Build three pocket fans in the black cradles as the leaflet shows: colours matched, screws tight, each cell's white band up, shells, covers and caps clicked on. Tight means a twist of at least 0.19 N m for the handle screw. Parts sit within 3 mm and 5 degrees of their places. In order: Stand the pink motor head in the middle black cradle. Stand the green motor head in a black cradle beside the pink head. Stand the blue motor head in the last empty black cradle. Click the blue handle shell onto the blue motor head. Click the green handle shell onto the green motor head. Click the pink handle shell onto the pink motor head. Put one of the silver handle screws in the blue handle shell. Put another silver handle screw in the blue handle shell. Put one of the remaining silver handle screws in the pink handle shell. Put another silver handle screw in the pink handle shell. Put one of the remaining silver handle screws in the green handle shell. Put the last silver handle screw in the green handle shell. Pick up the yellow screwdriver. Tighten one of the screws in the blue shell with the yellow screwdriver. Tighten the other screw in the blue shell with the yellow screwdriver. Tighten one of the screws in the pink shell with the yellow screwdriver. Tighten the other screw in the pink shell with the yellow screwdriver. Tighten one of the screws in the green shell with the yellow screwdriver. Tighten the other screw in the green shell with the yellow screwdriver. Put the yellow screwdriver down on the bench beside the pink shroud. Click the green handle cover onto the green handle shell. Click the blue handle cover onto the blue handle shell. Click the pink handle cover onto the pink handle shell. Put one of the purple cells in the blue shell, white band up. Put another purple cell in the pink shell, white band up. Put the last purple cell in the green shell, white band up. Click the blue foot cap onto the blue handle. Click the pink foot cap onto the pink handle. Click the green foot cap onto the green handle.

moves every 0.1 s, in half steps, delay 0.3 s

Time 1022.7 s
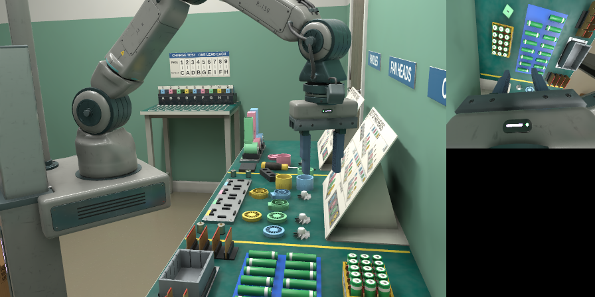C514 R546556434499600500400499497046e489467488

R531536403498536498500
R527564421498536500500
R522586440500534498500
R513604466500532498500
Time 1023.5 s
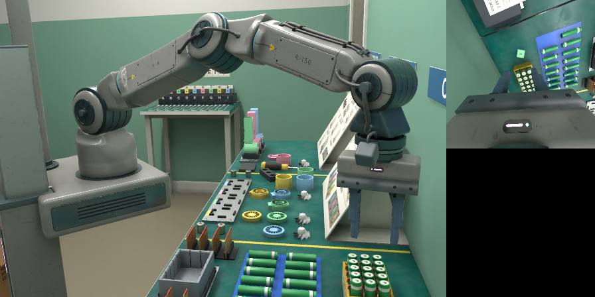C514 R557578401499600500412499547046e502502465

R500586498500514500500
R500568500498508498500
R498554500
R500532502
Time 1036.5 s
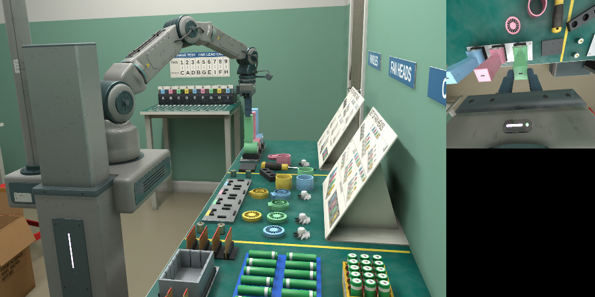C514 R525571679500600499481499402030e468488616

hold
hold
R500502498500500500512
hold
R500500500
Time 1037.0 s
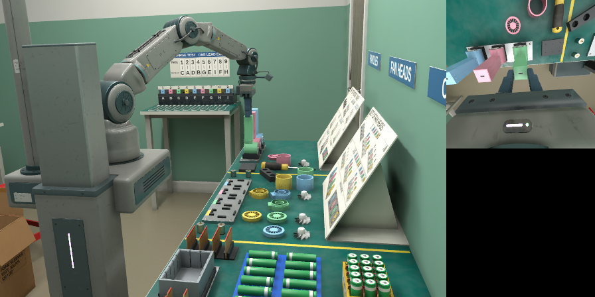C514 R525571679500600499481499402030e468488617

hold
hold
hold
R500484500
R500464500
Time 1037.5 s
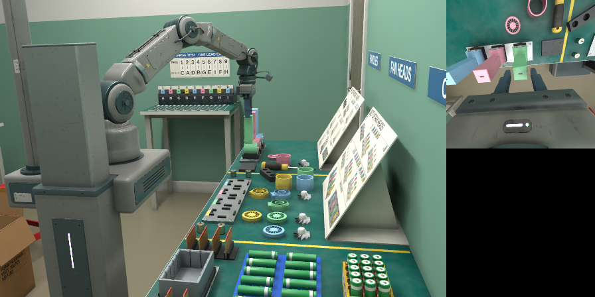C514 R525571679500600499481499402042e468488617

R500442500
R500432500
R500430500
R500434500
R500444500
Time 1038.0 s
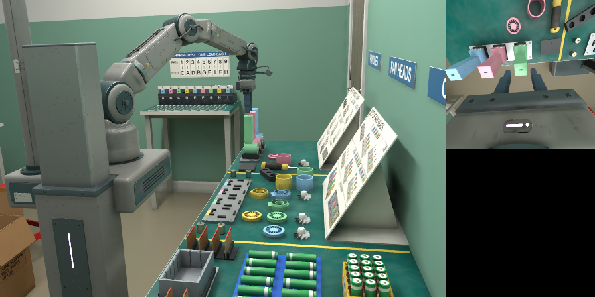C514 R525563679500600499481500402042e467485615

R500456500
R500474500
hold
hold
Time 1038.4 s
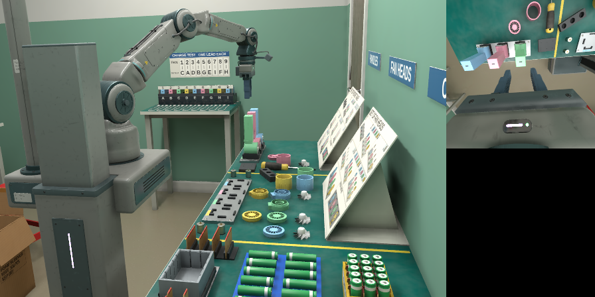C514 R525550679500600499481500402042e467483614

hold
hold
hold
hold
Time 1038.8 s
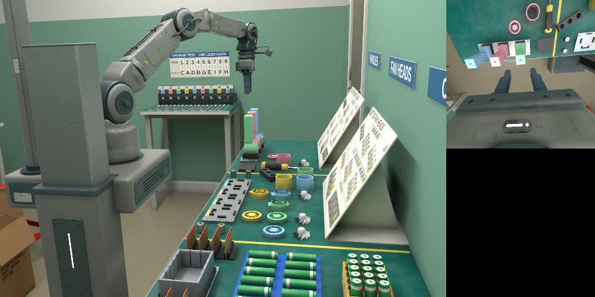C514 R525548679500600499481499402042e467483613

hold
hold
hold
hold
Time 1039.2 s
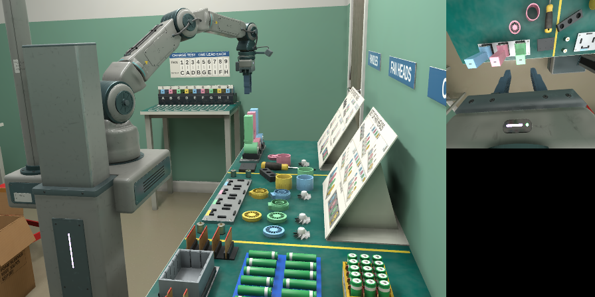C514 R525548679500600499481499402042e467483613

hold
hold
hold
hold
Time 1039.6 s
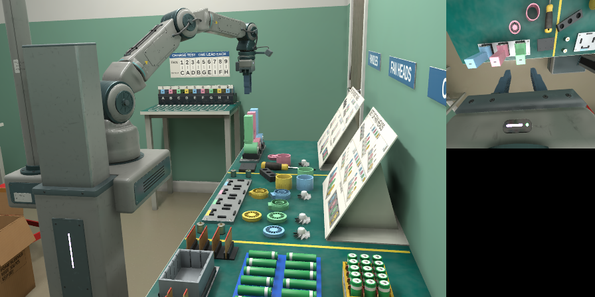C514 R525548679500600499481499402042e467483613

done
